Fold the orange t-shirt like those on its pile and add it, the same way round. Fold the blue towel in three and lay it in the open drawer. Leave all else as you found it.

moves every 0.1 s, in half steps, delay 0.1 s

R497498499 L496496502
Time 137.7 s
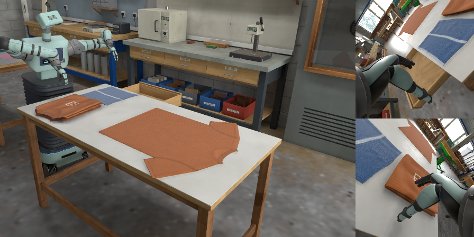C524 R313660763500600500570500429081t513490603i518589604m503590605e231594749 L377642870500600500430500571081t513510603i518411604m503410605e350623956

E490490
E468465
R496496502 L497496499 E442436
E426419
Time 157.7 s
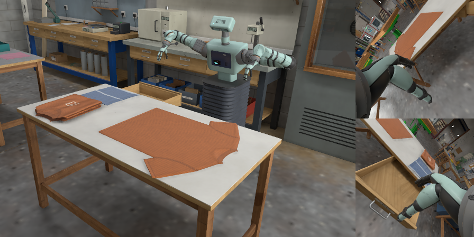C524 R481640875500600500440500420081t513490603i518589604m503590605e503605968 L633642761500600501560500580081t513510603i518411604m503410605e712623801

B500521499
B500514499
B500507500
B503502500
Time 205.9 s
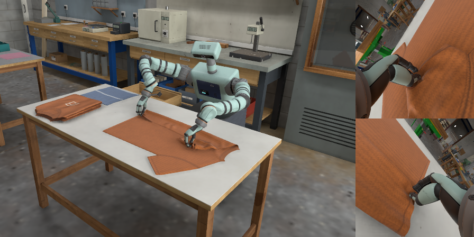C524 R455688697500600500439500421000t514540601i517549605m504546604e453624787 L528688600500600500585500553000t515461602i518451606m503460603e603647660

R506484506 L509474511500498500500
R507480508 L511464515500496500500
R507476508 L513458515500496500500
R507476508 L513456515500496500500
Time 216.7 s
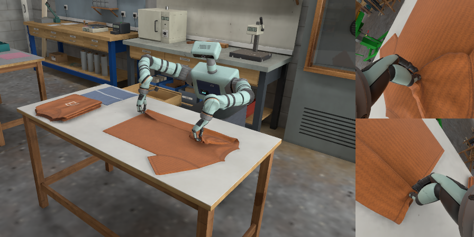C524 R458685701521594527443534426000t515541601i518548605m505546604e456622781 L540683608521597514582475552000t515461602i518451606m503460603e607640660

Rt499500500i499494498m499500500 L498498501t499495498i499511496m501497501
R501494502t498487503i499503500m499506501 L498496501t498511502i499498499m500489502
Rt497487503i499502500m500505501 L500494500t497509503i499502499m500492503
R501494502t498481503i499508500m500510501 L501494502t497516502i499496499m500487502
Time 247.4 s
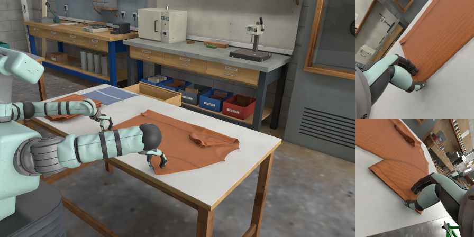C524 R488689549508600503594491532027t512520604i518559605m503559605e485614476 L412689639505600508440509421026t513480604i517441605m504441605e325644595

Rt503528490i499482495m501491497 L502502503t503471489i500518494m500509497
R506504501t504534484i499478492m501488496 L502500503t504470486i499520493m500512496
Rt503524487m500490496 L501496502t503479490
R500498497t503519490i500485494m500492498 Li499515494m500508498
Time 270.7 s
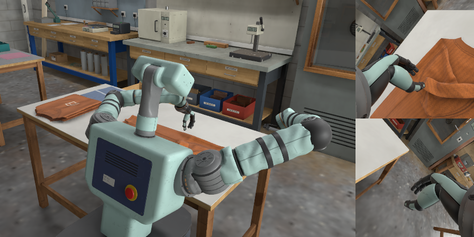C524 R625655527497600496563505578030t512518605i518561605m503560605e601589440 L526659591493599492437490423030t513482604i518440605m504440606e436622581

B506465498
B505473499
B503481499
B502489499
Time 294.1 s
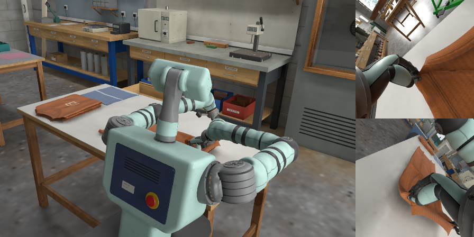C524 R530674549495600505431493572000t515535603i519546605m508546605e601625481 L562674594493600503411492546000t514464602i517452605m504451604e483631567

R481468511485494487500 L479470512490504483500
R480468513486494484500 L478470514489506481500
R478470514486494482500 L478470514489506481500
R477472512484494483500 L477472512489506481500
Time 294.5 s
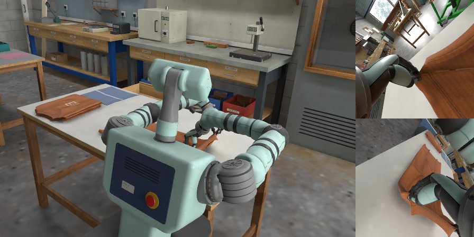C524 R526667552507600494428509569000t515535603i518546605m508546605e592616488 L558667597508600495413509549000t514464602i517452605m504451604e478632569

R477474512486494484500 L479476512487506482500t504470481
R479476512487496486500 L481478511488506483500
R484480509490496487500 L484480509491504484500
R485484507491496489500 L485482507492504486500i499524487
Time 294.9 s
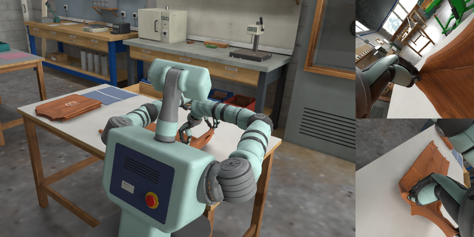C524 R521662555519597483427525564000t515535603i518546605m508545605e580610494 L553662600521597486418525552000t514463602i517452605m504451604e476632569

R489486505494498492500 L488486503496504491500e514504496
R494490501496498495500 L493490499498502495500e515506495
R499494498498498496500 L497494497
hold
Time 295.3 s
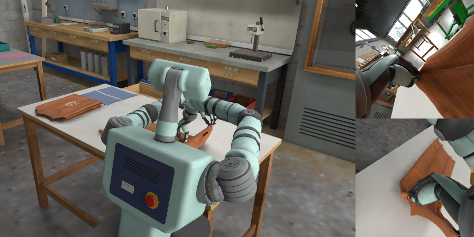C524 R519659557526594478428534560000t515535603i518546605m507545605e572608497 L551659602529594481422534552000t514463602i517452605m504451605e476633569

L499496494500500500500
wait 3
L499496494
R500496496 L501496493
hold
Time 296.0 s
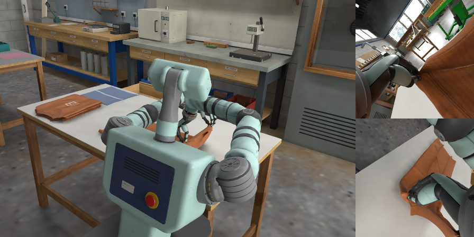C524 R519659557527594478428534560000t515535603i518546605m507545605e572607497 L551659602529594481422534552000t514463602i517452605m504451605e477633569

L499496494
hold
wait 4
R502498495 L501496493
R506498493 L503496492 B500502500
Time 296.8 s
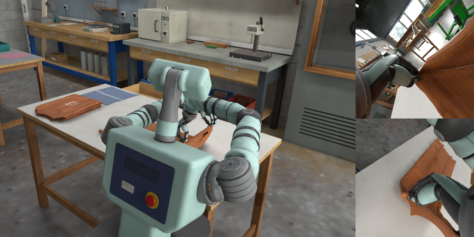C524 R519659557526594478428534560000t515535603i518546605m507545605e572607497 L552659602529594481422534552000t514463602i517452605m504451605e477634569

R509496491 L506496489 B500505500
R509496490 L508496488 B500506500
R510496489 L510496487 B500508500
R518496486 L516496482 B500510500
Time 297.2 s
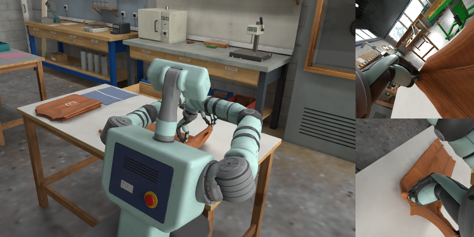C524 R519659556526594478428534560000t515535603i518546605m507545605e572607497 L552659602529594481422534552000t514463602i517452605m504451605e476634570

R519498483 L518496481 B500511500
R520498480 L518496481 B500512500
R522496479 L521496478 B500513500
R523496479 L523496477 B500514500
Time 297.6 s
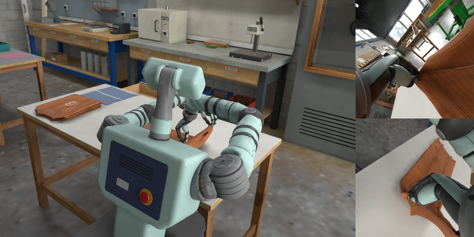C524 R519659556527594479428534560000t515535603i518546605m507545605e574607498 L552659602528594481422534552000t514463602i517452605m504451605e473635572

R523496479 L523496477 B499515500
R525496478 L524496476 B499516500
R525496478 L524496476 B500516500
R525498478 L524496476 B500516500
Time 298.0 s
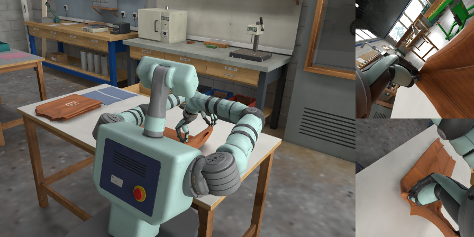C524 R519659556526594479428534560000t515535603i518546605m507545605e575606499 L552659601528594481422534552000t514463602i517452605m504451605e470635575

R528498479 L525498478 B500516500
R526496480 L523498477 B500516500
R523496479 L523496477 B500515500
R522498479 L521496478 B500514500
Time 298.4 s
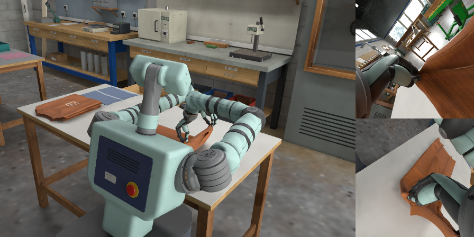C524 R520659556526594479428534560000t515535603i518546605m507545605e575606499 L552659601528594481422534552000t514463602i517452605m504451605e468636578

R522496481 L520496480 B500513500
R519496483 L518496481 B500511500
R517498484 L514494483 B500510500
R516498486 L513494485 B500509500
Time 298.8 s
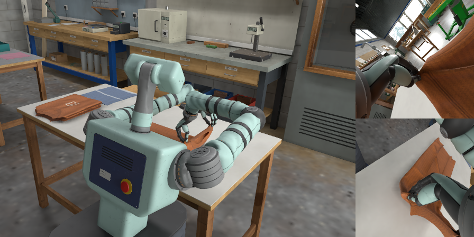C524 R520659556526594479428534560000t515535603i518546605m507545605e575606499 L552659601528594481422534552000t514463602i517452605m504451605e466636580

R510496489 L510496489 B500507500
R507496490 L507498490 B500505500
R506496493 L505496491 B500503500
L503496492
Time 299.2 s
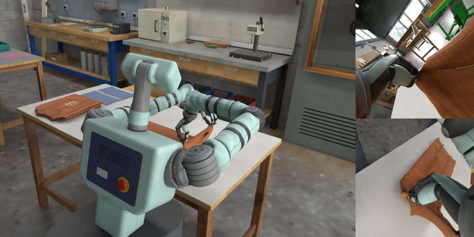C524 R519659556526594478428534560000t515535603i518546605m507545605e575606499 L552659602529594481422534552000t514463602i517452605m504451605e465636581

hold
R500498496
hold
hold
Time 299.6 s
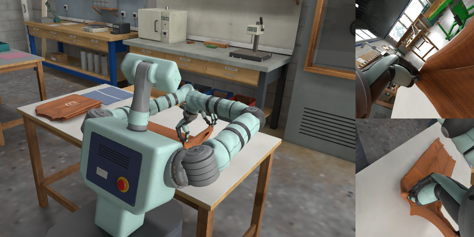C524 R520659556526594478428534560000t515535603i518546605m507545605e575606499 L553659601529594481422534552000t514463602i517452605m504451605e465636581

hold
B500502500
B500508500
B500517500
B500526500
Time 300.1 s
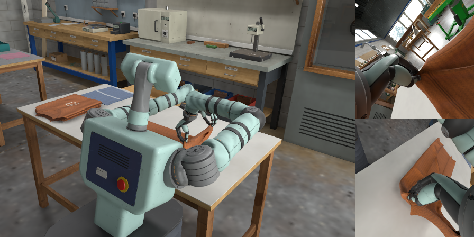C524 R519659557526594479428534560000t515535603i518546605m507545605e574606500 L552659602528594481422534552000t514463602i517452605m504451605e464636582

B499535500
B499544500
B500551499
B500556499
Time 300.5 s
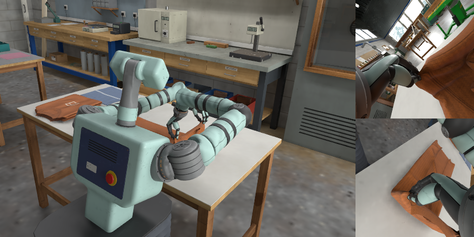C524 R507659566526594479428534560000t515535603i518546605m507545605e562606509 L540659611528594481422534552000t514463602i517452605m504451605e452636591

B499561500
B499565500
B499567500
B499568500
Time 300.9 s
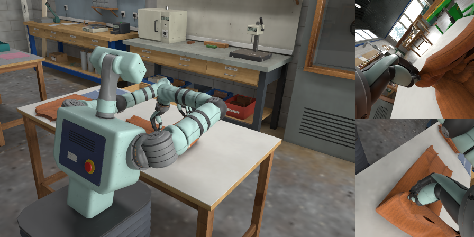C524 R486659582526594478428534560000t515535603i518546605m507545605e541606525 L519659627528594481422534552000t514463602i517452605m504451605e431636607

B500568499
B500566499
B499562500
B499557500
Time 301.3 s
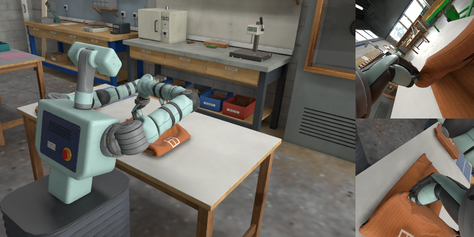C524 R462659600526594478428534560000t515535603i518546605m507545605e517606542 L495659645529594481422534552000t514463602i517452605m504451605e408636625

B499551500
B499545500
B500537500
B500528500
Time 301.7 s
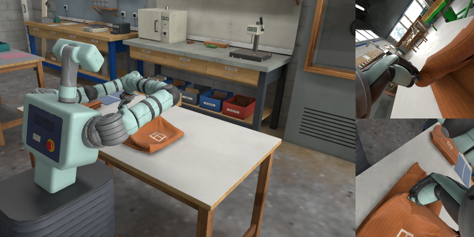C524 R443659613527594478428534560000t515535603i518546605m507545605e499606556 L476659658529594481422534552000t514463602i517452605m504451605e389636639

B500519500
B500510499
hold
hold
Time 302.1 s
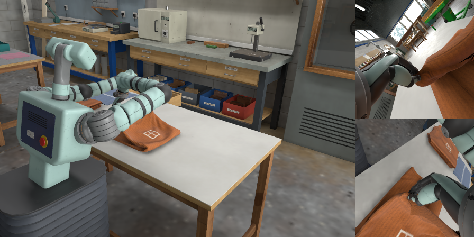C524 R436659619527594478428534560000t515535603i518546605m507545605e492606561 L469659664529594481422535552000t514463602i517452605m504451605e382636644

hold
hold
hold
E494500
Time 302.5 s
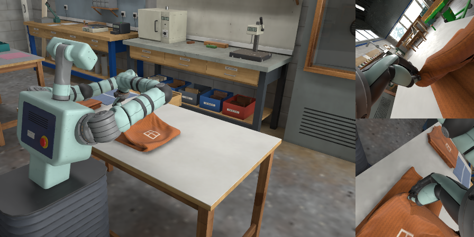C524 R437659619526594478428534560000t515535603i518546605m507545605e491606562 L470659664528594481422534553000t514463602i517452605m504451605e382636644

E477500
E458500
E453500
E466500
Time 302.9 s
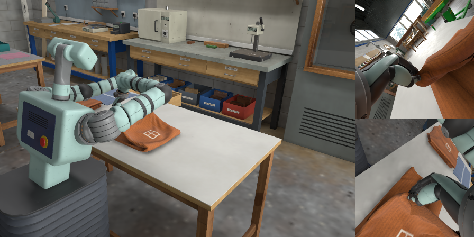C524 R436659619526594478428534560000t515535603i518546605m507545605e491606561 L469659664528594481422534553000t514463602i517452605m504451605e382636644

hold
hold
hold
hold
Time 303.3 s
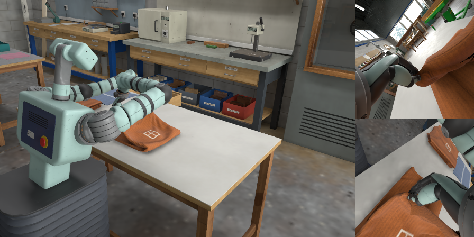C524 R436659619526594478428534560000t515535603i518546605m507545605e491606561 L469659664528594481422534553000t514463602i517452605m504451605e382636644

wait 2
R497500500 L496498498
R492502503499498498500 L491502501499498498500
R485506506497498495500 L485506506497498495500
R478510511495498494500 L478508511495498494500
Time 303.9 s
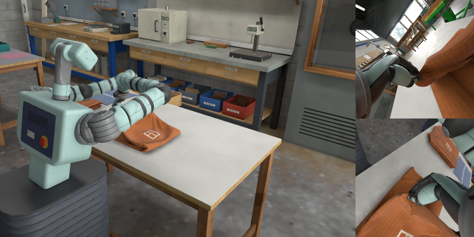C524 R436660619527594478428535560000t515535603i518546605m507545605e491606562 L469660664529594481422535552000t514463602i517452605m504451605e381637645

R475512513495498494500 L475512513495496494500
R474516516494496492500 L474516516497496492500
R474518516494496492500 L473518517497496492500
R473518514494496492500 L472518515495496494500
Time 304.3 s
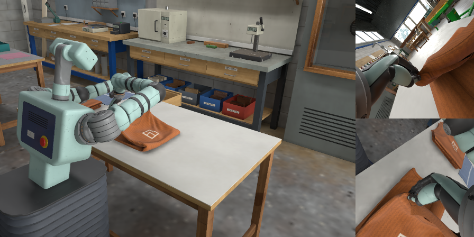C524 R431663622532591474429541557000t515535603i518546605m507545605e483607568 L464663668534591479423541549000t514463602i518452605m504451605e376641646

R475518513495496494500 L475516513495496494500
R478518511495496494500 L478518511495498494500
R481518508495496494500 L481520511497498495500
R483520510497496495500 L484520509498496497500
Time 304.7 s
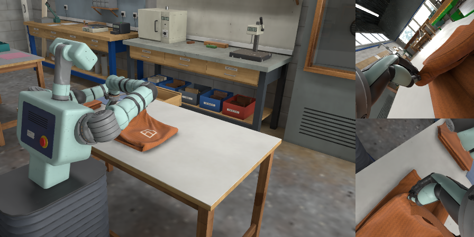C524 R426668626538588471430548552000t515535603i518546605m507545605e474609574 L459668671540589476424546545000t514463602i518452605m504451605e372646646

R484526509498496494500 L483524507498496497500
R483528507497496492500 L483526507499496496500
R483528507495498494500 L483528507499496496500
R486526508497498495500 L483526507498496497500
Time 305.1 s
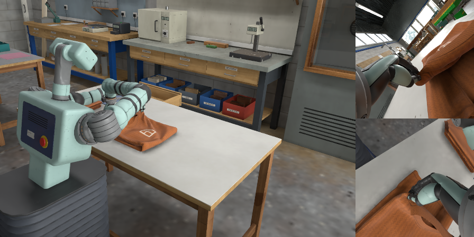C524 R422674628544585469431553548000t515535603i518546605m507545605e467613577 L455674674543587476424549542000t514463602i518452605m504451605e369649645

R487524507498496494500 L486524505498498497500
R488520504499496496500 L490520503499498498500
R491514501500498497500 L490514500
R496508501500500497500 L493508500500498500500
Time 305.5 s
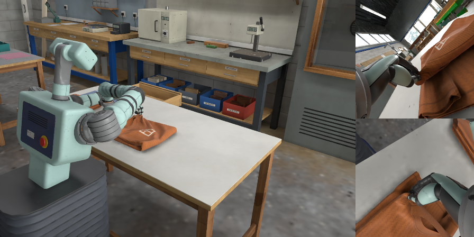C524 R419680630548582468432557545000t515535603i518546605m507545604e460617580 L452680676546585475425552540000t514463602i518452605m504451605e368652644

R499502498499500498500 Lm500512494
hold
R500498497 L499496496502500499500
hold
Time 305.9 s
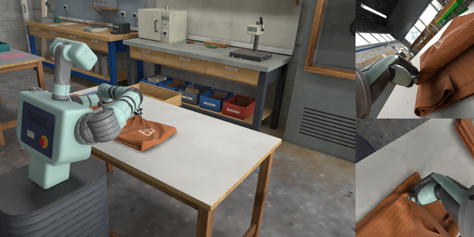C524 R419681631549581467432559545000t515535603i518546605m507545604e458618580 L452681677546585475424552539000t514463602i518452605m504451605e367653644

hold
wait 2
L498494497
hold
hold
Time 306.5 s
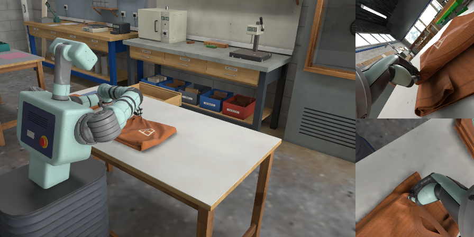C524 R419681631549581467432558545000t515535603i518546605m507545604e458618580 L451681677546585476424552539000t514463602i518452605m504451605e367653644

hold
R497498500501502502500 L497496500499500498500
R492498503502504503500 L492498503499498498500
R486498505502504503500 L486500505499498498500
R483500507505506504500 L481500508498498497500
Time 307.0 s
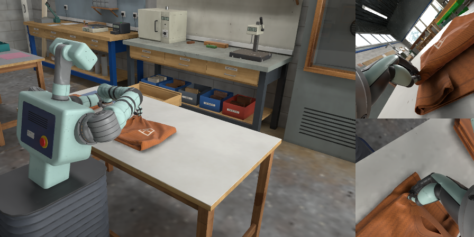C524 R418682632547582467432557546000t515535603i518546605m507545604e458618580 L451681677547585476425553539000t514463602i518452605m504451605e367653644

R481502508505508504500 L481500511499496496500
R483502510503508505500 L481502511499496496500
R486500508503506505500 L485500506
R491498504502504503500 L490498503499498498500
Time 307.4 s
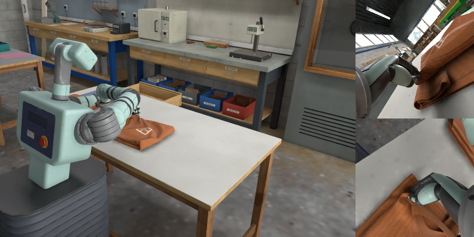C524 R414682634543584467433554551000t515535603i518546605m507545604e455620581 L447682681550583476425556536000t514463602i518452605m504451605e365654644

hold
Rt503532481 Lt504471482
Rt502524487i498483491m497492495 L498494497t503478488i499518491m500509496
R499496496t499508497i499494497m497498498 Lt500494498i500508497m499504499
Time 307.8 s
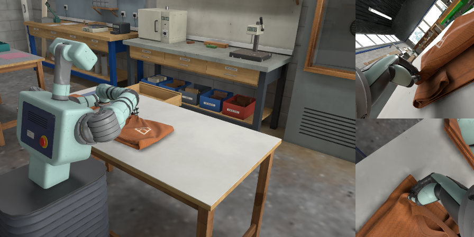C524 R412683635541585467433553553000t515535603i518546605m507545605e454620581 L446683681551582475426557535000t514463602i518452605m504451605e364654644

Rt498496501i499502500m497503500 Lt499506502i501500500m499500500
R500496497t499494501i500503500m498504501 Lt499508502i500499500m499500500
Rt499493501m498504501 Lt499507502
R500496497t500493501i500504501m499504501 Lt499507501i499497500m500499500
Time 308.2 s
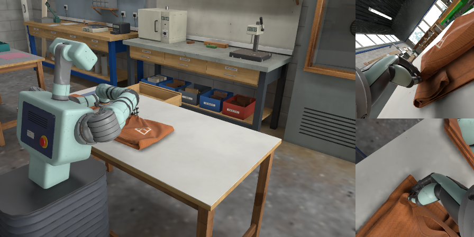C524 R412683635541585467434553553003t513533604i518548605m504548604e454620581 L445683682551582476426557535005t513468604i518452605m503450605e364654645

R500494497i500504500m500504500 L499494496t500505500i500496500m500497500
R499492498i500503500 L498492497t500501499i500498500m500498500
R499490498t500495500i500506500m500506500 L498488497t501504499i500494500m500494500
R499490496t500498500i500502500m500502500 L498488497t500501500i500497500m500497500
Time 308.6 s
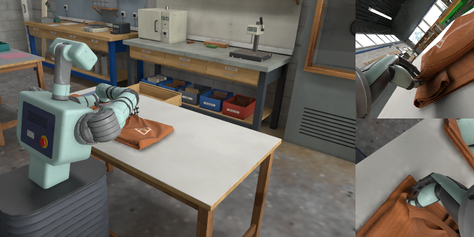C524 R412682635541585467433553553013t513526605i518552605m503552605e453620581 L445682682551582476426557535014t512474605i518448605m503448605e364654645

R499490496t500493500i500507500m500507500 L495488496t500507500i500493500m500493500
R500488497501500502500t500494500 L495486496t500506500i500494500m500494500
R500484497504502502500 L495484496501498502500
R501478494506506505500 L497478495502496506500
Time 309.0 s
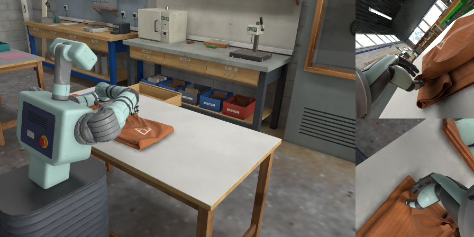C524 R412680635541585467433552553025t513521605i518558605m503558605e454619581 L445680682551582476426557536025t512479604i518442605m503442605e363654645

R501470492511510509500 L495472496504492509500
R503464490515514514500 L492468496504490512500
R503460490517516517500e550474484 L491462494505488514500
R504458492520518518500 L494458495506486515500
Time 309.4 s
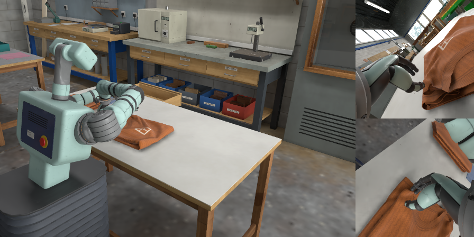C524 R412675635533590472434543562029t512518605i518560605m503560605e462615579 L443675682546586480420550532030t513482604i518439605m503439605e357653646

R503458490521520519500 L494460495506484518500
R503460490520520520500 L492462496506484518500
R503464490517518517500 L494464495506488515500
R503468490516514516500 L494468495505490514500
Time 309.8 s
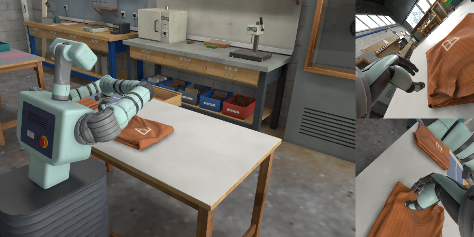C524 R412667634516597483440523576030t512518605i518560605m503560605e473609574 L441668682536593489411538524030t513482604i518439605m503439605e351648649

R501476492513510511500 L495476496504492509500
R501484494507506507500 L498484497502494506500
R500490497502504503500
L499494498
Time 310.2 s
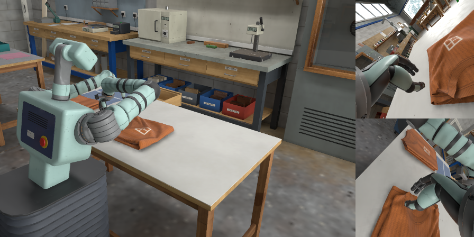C524 R412662633506599491445511583030t512518605i518560605m503560605e479606571 L440663682529595494407530519030t513482604i518439605m503439605e348643650

hold
hold
B499501500
B491503501
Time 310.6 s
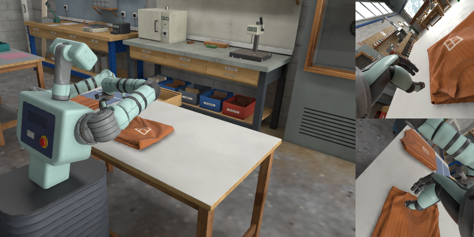C524 R412662633506599491445511583030t512518605i518560605m503560605e479606571 L440663682529595494407530519030t513482604i518439605m503439605e348643650

B476507503
B463511505
B457513505
B459512505
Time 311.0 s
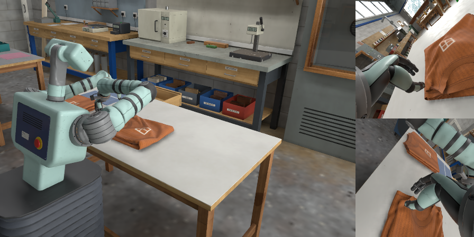C524 R404662628505599491445511583030t512518605i518560605m503560605e470606566 L432663677529596494406529518030t513482604i518439605m503439605e338643644

B469509504
R513504505499500503500 B484505502
hold
hold
